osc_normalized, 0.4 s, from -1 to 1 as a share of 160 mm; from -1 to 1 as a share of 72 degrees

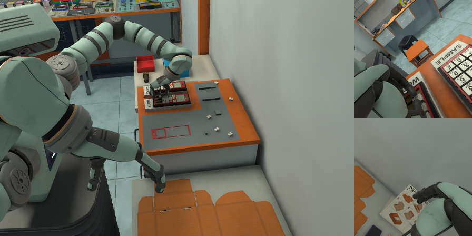R 364 -375 1307, 0 0 -100, 100 0 0, 81, tips 13 -10 103, 18 89 104, 3 90 105. L 372 405 949, -1 9 -100, 98 20 0, 3, tips 15 -26 91, 15 -46 92, 6 -37 57. Base. Camera 447 -695 1666, 0 80 -60, 100 -2 -4

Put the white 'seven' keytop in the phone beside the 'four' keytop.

[0.000, 0.000, 0.000, 0.000, 0.000, 0.000, -1.00, 0.000, 0.000, 0.000, 0.000, 0.000, 0.000, 0.000, 0.000, 0.000, -0.002, -0.006, 0.012, 0.000, 0.001, 0.007, 0.87, 0.001, 0.038, 0.011, -0.001, -0.031, 0.010, 0.000, 0.000, 0.000, 0.000, 0.000, 0.000]
